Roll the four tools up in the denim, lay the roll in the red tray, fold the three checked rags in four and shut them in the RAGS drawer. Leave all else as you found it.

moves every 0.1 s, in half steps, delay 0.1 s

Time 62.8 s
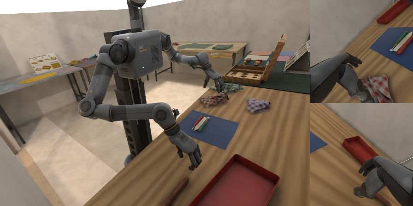C528 R518629361498600502575503434044t516517624i526577625m506577625r485577621e415582405 L586614496500600500439500579096t517513622i529394623m506393625r482393621e531574596

R462514442498504499500
R464514443498504499500
R465514445498504499500
R466514448
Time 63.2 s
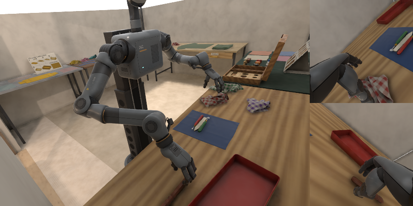C528 R510631348499600501574501432044t516517624i526577625m506577625r485577621e411579404 L586614496500600500439500579096t517513622i529394623m506393625r482393621e531573596

R472514458498502499500
R480512470
R489506485
hold
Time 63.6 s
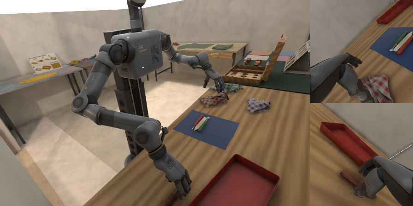C528 R504634338500600500573500431044t516517624i526577625m506577625r485577621e410577403 L585614496500600500439500579096t517513622i529394623m506393625r482393621e531573596

R500502500
R500502500
hold
R500508500
R500514500
